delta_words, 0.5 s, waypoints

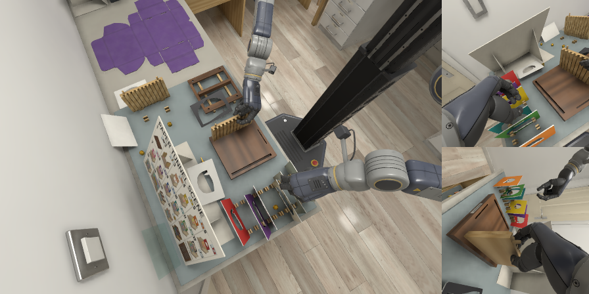R 59 677 355, -57 76 -32, 41 -8 -91, 16, tips 8 33 123, 25 63 125, 5 65 126, -10 43 56, -22 42 51. L 200 611 115, -9 97 24, 93 0 35, 12, tips 15 -33 124, 23 -60 125, 6 -60 126, -10 -40 66, -21 -39 60. Base. Camera 813, -1 94 33, 100 1 0

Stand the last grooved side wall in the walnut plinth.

R left 62 up 113 away 27 tipnear 13 cw 28 tipright 8 open 14t505492501i499506500m501506499r500498507l500498505 L right 0t500500500i500500501m500500500r500500500l501500499 B500500500
